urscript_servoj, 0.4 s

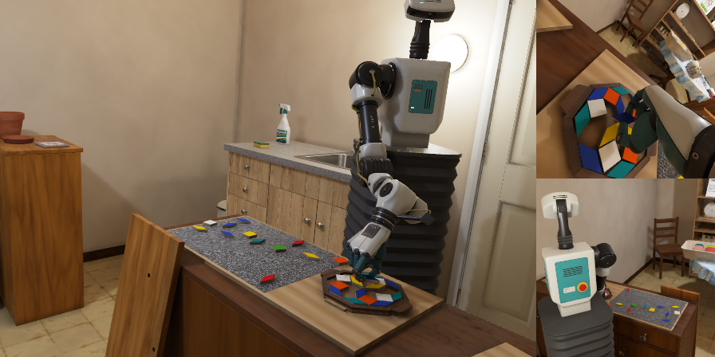R joints 23 -3 66 -35 -69 62, 544 -291 49, 0 0 -100, 58 -81 0, 10, tips 17 29 107, 18 63 108, 6 45 63, -10 42 56, -22 42 50. Torso joints 447. Base. Camera 1486 -641 496, -97 10 -21, 8 99 7
servoj([0.3973, -0.0439, 1.1595, -0.6050, -1.2061, 1.0770])
rq_move(228)
set_thumb([0.017, 0.029, 0.107])
set_index([0.018, 0.063, 0.108])
set_middle([0.006, 0.045, 0.063])
set_ring([-0.010, 0.042, 0.056])
set_little([-0.022, 0.042, 0.050])
set_torso([0.447])
set_base([0.000, 0.000, 0.0000])

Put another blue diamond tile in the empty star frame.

servoj([0.4381, -0.0830, 1.0503, -0.6466, -1.1561, 1.1191])
rq_move(255)
set_thumb([0.017, 0.034, 0.104])
set_index([0.019, 0.056, 0.105])
set_middle([0.007, 0.044, 0.064])
set_base([0.000, 0.000, -0.0002])
